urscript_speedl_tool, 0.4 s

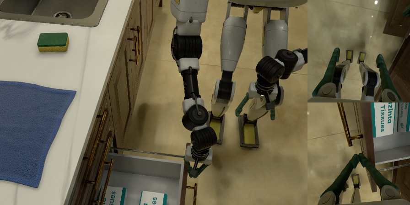R 160 1299 733, -7 100 0, -98 -6 17, 0. L 406 1118 900, 0 100 0, -99 0 15, 124. Camera 1518, 0 76 65, 100 0 0

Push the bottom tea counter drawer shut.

speedl(in_tool([0.007, 0.230, 0.017, -0.55, 0.13, 0.05]), a=5) # right
rq_move(255) # right
speedl(in_tool([0.000, 0.000, 0.000, 0.00, 0.00, 0.00]), a=5) # left
rq_move(0) # left
